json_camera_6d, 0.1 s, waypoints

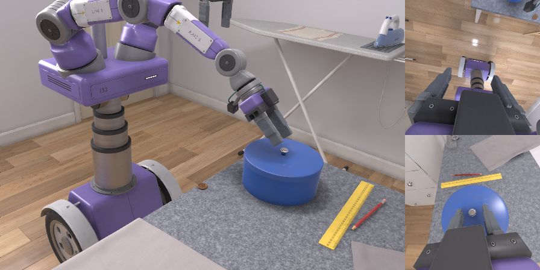R 196 3 928, 56 83 -4, -58 35 -74, 46. L 39 -340 1147, -5 89 45, -66 31 -68, 94. Camera 551, 5 -89 -45
{"right": {"position": [0.196, 0.003, 0.928], "rotation": [0.597, -0.436, -0.673, -0.578, 0.348, -0.738], "gripper": 0.046}, "left": {"position": [0.039, -0.340, 1.147], "rotation": [0.749, 0.330, -0.574, -0.661, 0.311, -0.683], "gripper": 0.094}}

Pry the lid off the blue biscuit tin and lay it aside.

{"right": {"position": [0.200, 0.013, 0.932], "rotation": [0.603, -0.434, -0.670, -0.575, 0.346, -0.742], "gripper": 0.046}, "left": {"position": [0.039, -0.340, 1.147], "rotation": [0.749, 0.330, -0.574, -0.661, 0.311, -0.683], "gripper": 0.094}}
